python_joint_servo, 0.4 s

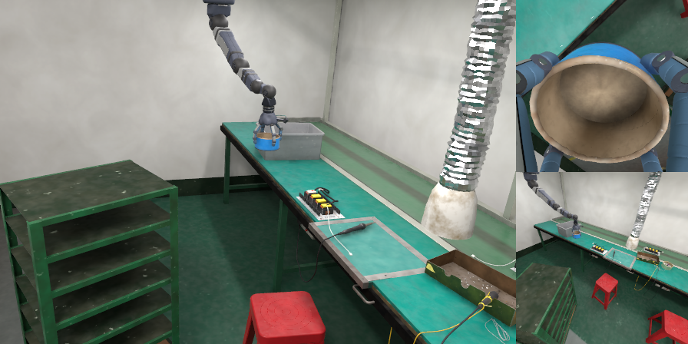R joints 68 47 30 -23 -79 121, 238 -450 261, 6 7 -100, -97 -24 -7, 122, tips 0 -68 147, 64 -2 147, 0 70 148, -74 -2 147. Torso joints 631. Base. Camera -175 -2510 849, 17 92 -34, 99 -16 6
arm.servo_j([1.178, 0.821, 0.524, -0.399, -1.370, 2.111])
arm.gripper.move(0.122)
arm.move_thumb(0.000, -0.068, 0.147)
arm.move_index(0.064, -0.002, 0.147)
arm.move_middle(0.000, 0.070, 0.148)
arm.move_ring(-0.074, -0.002, 0.147)
torso.move(0.631)
base.move(0.000, 0.000, 0.000)

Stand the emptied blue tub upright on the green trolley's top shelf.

arm.servo_j([1.177, 0.822, 0.522, -0.393, -1.370, 2.104])
arm.gripper.move(0.107)
arm.move_thumb(-0.001, -0.052, 0.147)
arm.move_index(0.041, -0.003, 0.146)
arm.move_middle(0.000, 0.051, 0.149)
arm.move_ring(-0.052, -0.004, 0.149)
base.move(-0.001, -0.005, -0.008)
